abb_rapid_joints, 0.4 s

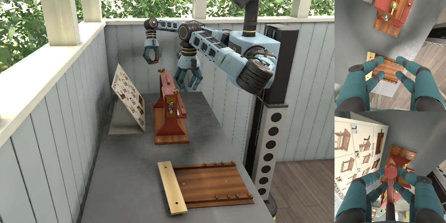R joints 102 59 -91 83 -66 91 7, 517 -284 283, 0 35 -94, -95 -30 -11, 17, tips 18 -15 130, 19 18 130, -19 14 130, -19 -13 130. L joints 98 67 -72 119 -74 110 -104, 385 258 322, 0 0 -100, -94 -35 0, 24, tips 19 20 131, 19 -21 131, -19 -20 131, -19 20 131. Torso joints 676. Base. Camera 552 1272 705, -7 -90 -44, -100 8 0
T_ROB_R: MoveAbsJ [102.2,59.5,-91.5,83.2,-66.3,91.0,6.9], vmax, fine, tool0;
T_ROB_R: g_MoveTo 16.9;
T_ROB_R: Set_thumb [17.9,-15.1,129.7];
T_ROB_R: Set_index [18.6,18.0,130.3];
T_ROB_R: Set_middle [-18.6,14.0,130.5];
T_ROB_R: Set_ring [-18.6,-13.1,130.3];
T_ROB_L: MoveAbsJ [98.0,66.7,-72.1,119.3,-74.2,110.0,-103.5], vmax, fine, tool0;
T_ROB_L: g_MoveTo 23.9;
T_ROB_L: Set_thumb [18.9,19.6,130.9];
T_ROB_L: Set_index [18.6,-20.5,131.5];
T_ROB_L: Set_middle [-18.6,-19.9,130.9];
T_ROB_L: Set_ring [-18.6,20.0,131.0];
Set_torso [675.6];
Set_base [0.0,0.0,0.0];

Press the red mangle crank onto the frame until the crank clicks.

T_ROB_R: MoveAbsJ [100.7,66.2,-94.4,85.8,-56.1,85.3,33.1], vmax, fine, tool0;
T_ROB_R: g_MoveTo 2.3;
T_ROB_R: Set_thumb [19.1,12.6,113.9];
T_ROB_R: Set_index [18.6,-24.9,99.4];
T_ROB_R: Set_middle [-18.6,-27.9,98.5];
T_ROB_R: Set_ring [-18.6,26.8,100.4];
T_ROB_L: Set_thumb [18.9,18.9,130.4];
T_ROB_L: Set_index [18.6,-20.4,131.5];
T_ROB_L: Set_middle [-18.6,-20.2,130.1];
T_ROB_L: Set_ring [-18.6,19.9,131.1];
Set_base [0.0,0.1,0.0];
